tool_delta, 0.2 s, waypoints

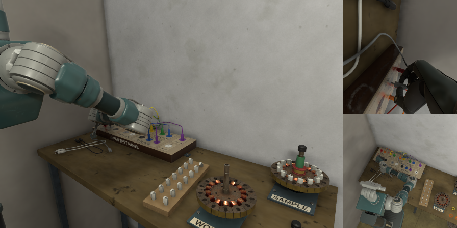R -352 377 1148, 47 49 74, -85 2 53, 0, tips 16 36 106, 18 57 108, 6 45 63, -10 43 56, -22 42 51. Base. Camera 439, -1 28 96, 100 3 0

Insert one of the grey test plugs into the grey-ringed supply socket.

R510495505501500500501t505524483i506477483m500500500r500501499l500500500 B500500500
